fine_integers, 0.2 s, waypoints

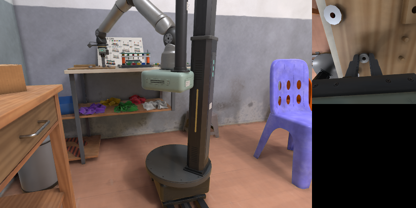R 632 -21 823, 0 0 -100, 72 -70 0, 22. Base. Camera -402 906 876, 51 -82 -26, -85 -52 -1
63184,-2146,82342,28950,12191,-77,2204,0,0,0

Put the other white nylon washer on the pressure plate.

63184,-2147,83542,28928,12208,80,0,3,-2,5
